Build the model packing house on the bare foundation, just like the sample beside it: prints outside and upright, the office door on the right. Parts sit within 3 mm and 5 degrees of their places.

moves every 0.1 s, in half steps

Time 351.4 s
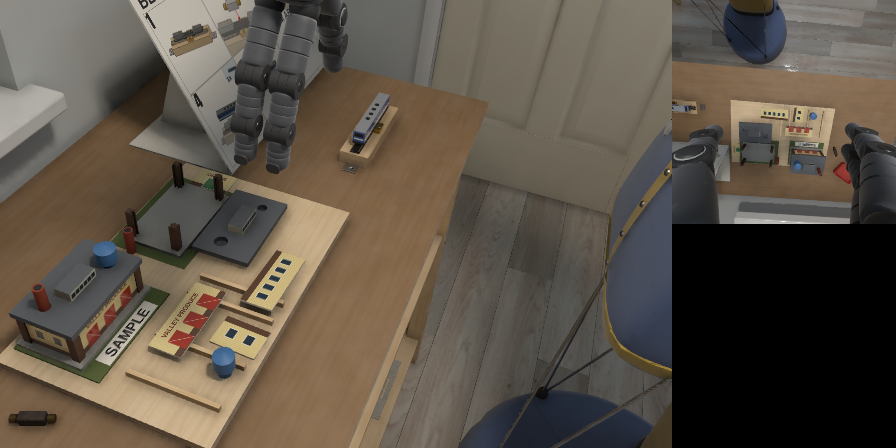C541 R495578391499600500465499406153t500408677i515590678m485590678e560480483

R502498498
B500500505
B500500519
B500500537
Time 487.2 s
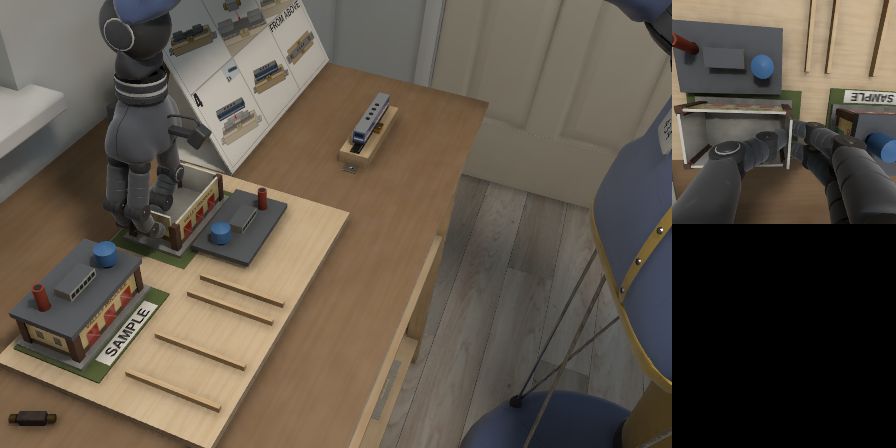C541 R446645420496600491462490408000t500494676i515514678m485514678e513531513

R502516498
R502510498
R502504498
hold
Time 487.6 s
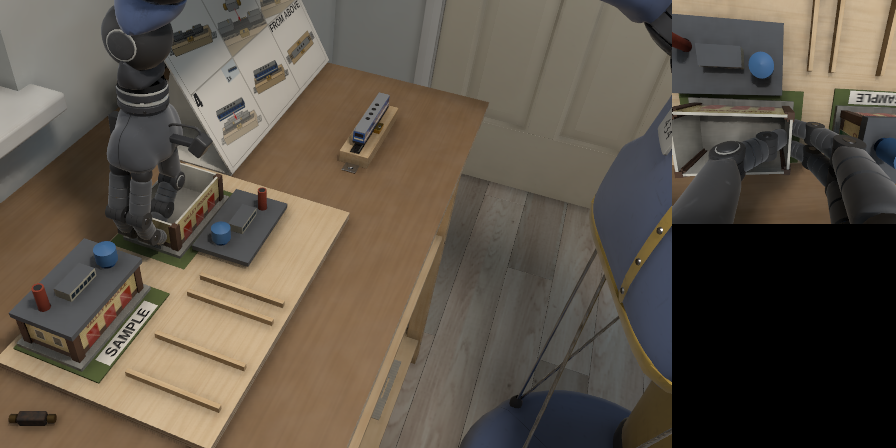C541 R446648420496599491462490408000t500494676i515514678m485514678e512533513

hold
Rt500512494i500489495m500489495
R502496498t500504499i500496499m500496499
R502494498t500499500i500501500m500501500
R502490498t500498500i500502500m500502500
R502478498t500497500i500503500m500503500
R502462498500498500500t500496500i500504500m500504500
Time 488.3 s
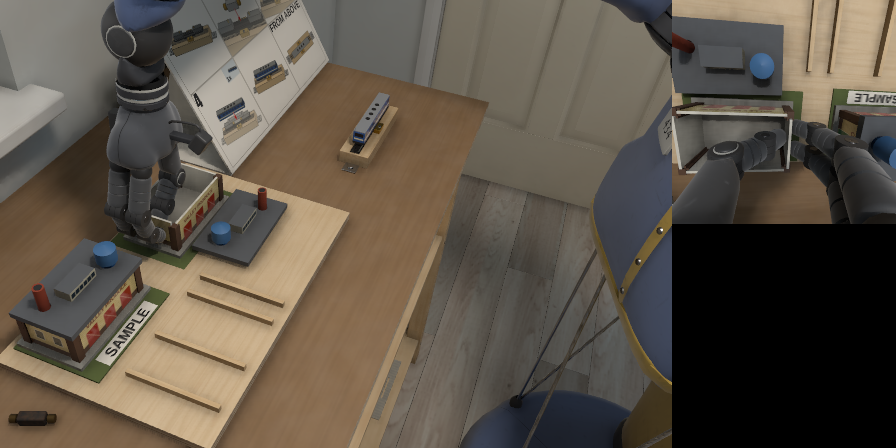C541 R446646420496600491462490408003t500491676i515516678m485516678e512532513

R504442498500494500500t500482500i500512500m500512500
R510430501500486500500e518458497
R524426504502466500500i500506500m500506500
R538434507504446498500
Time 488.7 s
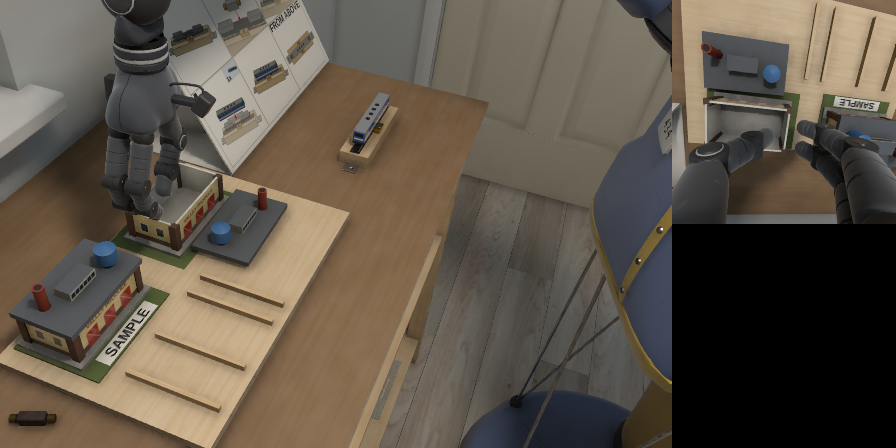C541 R447635420496599491470490405027t500476676i515526678m485526678e517523514

R545458509506430498500
R549482512506420500500e523458494
R553496512506416500500e523460494
R555496512506414500500e523462494
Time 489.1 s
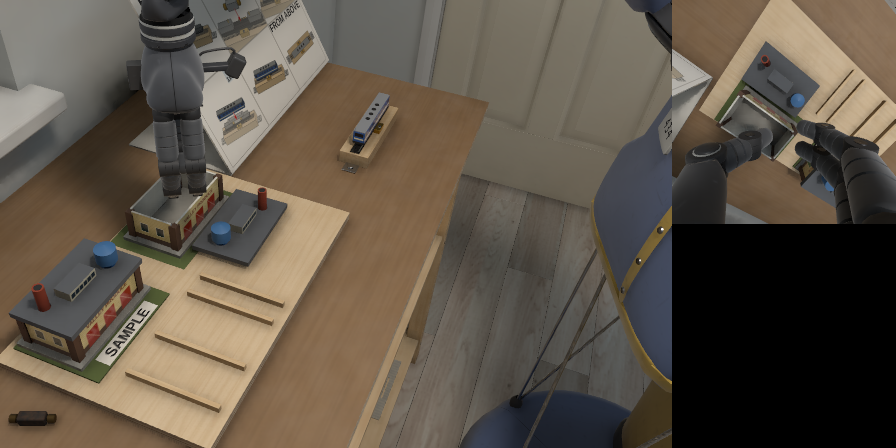C541 R457628423500600494522494403030t500474676i515526678m485526678e523513513

R557498512506414500500e522466498
R555498510506416502500e524466500
R553502510504420502500e522472504
R547506510504428502500e520478505
